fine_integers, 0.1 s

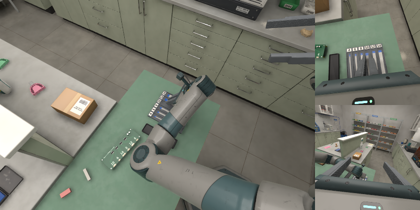R 501 76 491, 47 84 -29, 87 -48 2, 128. L 606 310 61, 34 35 -87, 71 -71 0, 10. Camera 216 502 816, 45 -15 -88, -27 -96 3
50099,7581,49081,-18298,-10967,-13773,12800,60640,31037,6058,-26453,-10955,-6878,1017

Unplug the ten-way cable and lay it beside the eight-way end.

50120,7583,49068,-18280,-10970,-13783,12800,61485,31854,3302,-26490,-10945,-6940,696
